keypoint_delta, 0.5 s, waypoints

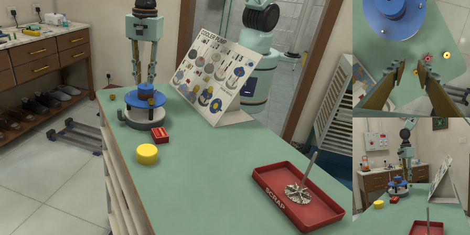R -98 395 962, 1 100 -2, -96 1 27, 37. Camera 499, 4 50 86, 100 -8 0

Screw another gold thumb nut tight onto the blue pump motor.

R489550555498500504497499500
